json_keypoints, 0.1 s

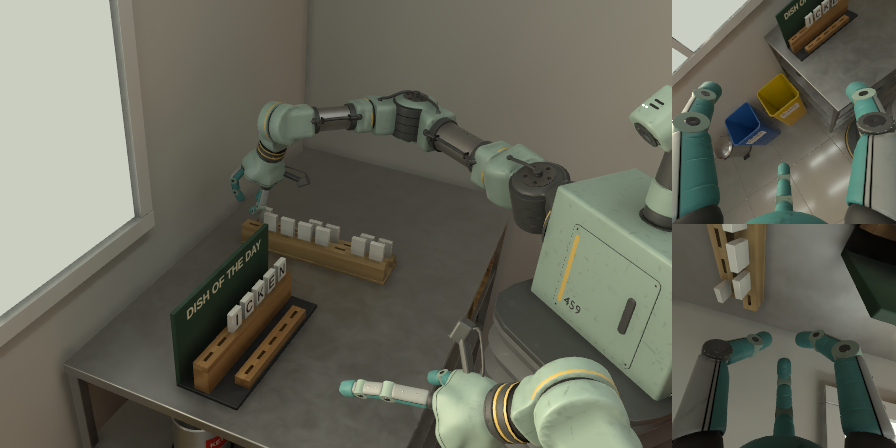R 383 -727 195, 14 -35 -92, 92 39 -1, 32, tips 0 -24 146, 20 12 147, -21 12 146. L 490 69 363, 30 -70 -64, -90 -43 5, 142, tips 0 82 147, 71 -41 147, -71 -41 147. Base. Camera 840 519 991, -40 -74 -54, -90 44 6
{"right": {"points": [365.5, -684.4, 305.5, 358.8, -737.0, 194.7, 406.6, -716.7, 194.3], "thumb": [0.0, -24.4, 146.1], "index": [20.4, 12.0, 146.6], "middle": [-20.6, 12.1, 146.4]}, "left": {"points": [453.9, 153.2, 440.7, 417.5, 33.8, 367.3, 563.3, 104.3, 359.3], "thumb": [0.0, 82.0, 146.6], "index": [71.1, -41.0, 146.5], "middle": [-71.1, -41.1, 146.5]}, "base": [0.0, 0.0, 0.000]}

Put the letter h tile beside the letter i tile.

{"right": {"points": [320.7, -721.4, 293.3, 325.0, -774.2, 182.6, 367.9, -744.7, 182.4], "thumb": [0.0, -25.0, 146.6], "index": [20.1, 11.8, 146.4], "middle": [-20.2, 11.9, 146.4]}, "left": {"points": [453.6, 153.3, 440.6, 417.3, 33.8, 367.3, 563.0, 104.3, 359.4]}, "base": [-0.1, 0.0, 0.000]}
